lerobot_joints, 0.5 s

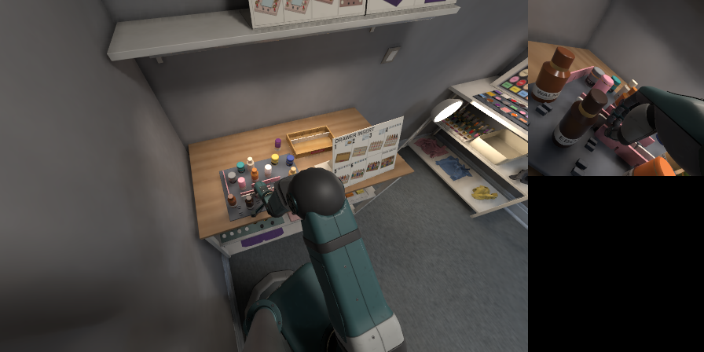R joints -74 54 112 -37 4, 202 562 57, 2 25 -97, 32 91 24, 8, tips 15 36 124, 23 57 125, 7 60 126. Torso joints 713. Base. Head 53 58. Camera -18 229 851, 32 43 -84, 80 -61 0
{"j1.pos": -74.1, "j2.pos": 54.0, "j3.pos": 112.1, "j4.pos": -37.4, "j5.pos": 4.3, "grip.pos": 8, "thumb_x.pos": 15.0, "thumb_y.pos": 35.9, "thumb_z.pos": 124.4, "index_x.pos": 23.4, "index_y.pos": 57.5, "index_z.pos": 125.2, "middle_x.pos": 6.9, "middle_y.pos": 59.8, "middle_z.pos": 126.1, "t1.pos": 713.0, "forward.pos": 0.0, "left.pos": 0.0, "turn_left.pos": 0.0, "pan.pos": 52.7, "tilt.pos": 57.6}

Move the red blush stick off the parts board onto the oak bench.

{"j1.pos": -74.2, "j2.pos": 47.3, "j3.pos": 115.1, "j4.pos": -33.6, "j5.pos": 4.3, "grip.pos": 8, "thumb_x.pos": 15.1, "thumb_y.pos": 36.1, "thumb_z.pos": 124.4, "index_x.pos": 23.4, "index_y.pos": 57.6, "index_z.pos": 125.2, "middle_x.pos": 6.0, "middle_y.pos": 57.8, "middle_z.pos": 125.3, "t1.pos": 712.9, "forward.pos": 0.0, "left.pos": 0.0, "turn_left.pos": 0.0, "pan.pos": 52.6, "tilt.pos": 57.6}
